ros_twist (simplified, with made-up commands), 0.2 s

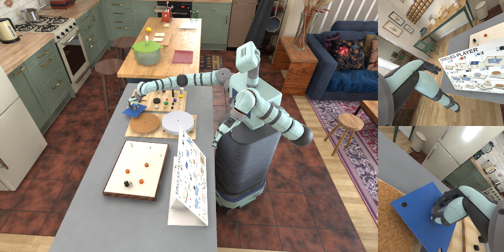R 673 -482 57, -1 3 -100, 72 -69 -3, 21, tips 13 21 104, 20 53 105, 5 55 105. L 497 331 391, 0 0 -100, -98 -20 0, 81, tips 13 10 103, 18 -89 104, 3 -90 105. Base. Camera 944 858 1089, -35 -65 -68, -88 47 1

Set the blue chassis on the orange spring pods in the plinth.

right_twist: {linear: {x: 0.013, y: 0.057, z: 0.129}, angular: {x: -0.04, y: -0.04, z: -0.16}}
right_gripper: {position: 0.006}
right_thumb: {thumb_x: 0.000, thumb_y: 0.000, thumb_z: 0.000}
right_index: {index_x: 0.000, index_y: 0.000, index_z: 0.000}
right_middle: {middle_x: 0.000, middle_y: 0.000, middle_z: 0.000}
left_twist: {linear: {x: -0.002, y: -0.001, z: 0.001}, angular: {x: 0.00, y: 0.00, z: 0.00}}
left_gripper: {position: 0.081}
left_thumb: {thumb_x: 0.000, thumb_y: 0.000, thumb_z: 0.000}
left_index: {index_x: 0.000, index_y: 0.000, index_z: 0.000}
left_middle: {middle_x: 0.000, middle_y: 0.000, middle_z: 0.000}
cmd_vel: {linear: {x: 0.000, y: 0.000}, angular: {z: 0.00}}
